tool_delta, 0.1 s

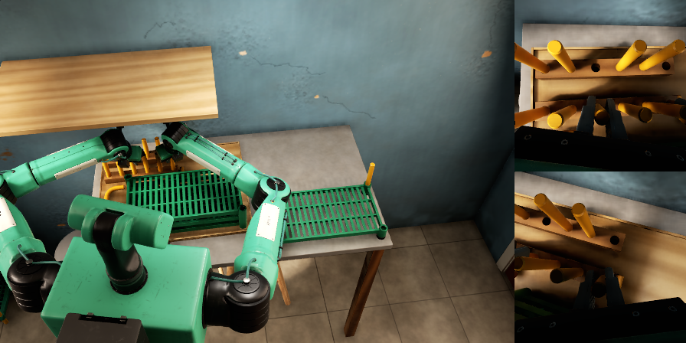R -313 1279 1192, -24 90 36, 83 0 56, 15. L -446 1278 1173, 2 90 44, 100 1 -6, 15. Base. Camera 1363, 0 75 66, 100 0 0

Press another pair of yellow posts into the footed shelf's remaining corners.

R503500495500500500485 L502500496500500500485 B500500500
